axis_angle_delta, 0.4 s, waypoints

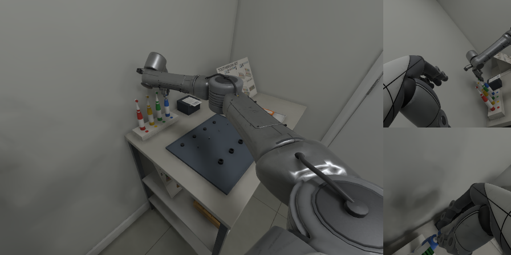R 890 -349 181, 10 -3 -99, 69 -71 9, 5, tips 17 38 133, 26 59 135, 7 59 135, -11 46 60. L 561 226 369, 42 -51 -75, -44 61 -66, 104, tips 9 10 133, 25 -112 135, 6 -113 135, -11 -113 131. Base. Head -32 37. Camera 130 -45 554, 67 -42 -61, -53 -85 0

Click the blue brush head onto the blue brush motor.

right position: 0.0 0.0 -0.8; rotation: 0.66 -0.73 -0.16 0.1; gripper: 0.0; thumb: -0.3 1.2 -0.4; index: -0.1 -0.7 -0.3; middle: 0.0 -0.4 -0.2; ring: 0.0 0.0 0.0
left position: 0.0 0.0 0.0; thumb: 0.0 0.0 0.0; index: 0.0 0.0 0.0; middle: 0.0 0.0 0.0
base: 0.0 0.0 0.0
head: 0.1 0.0
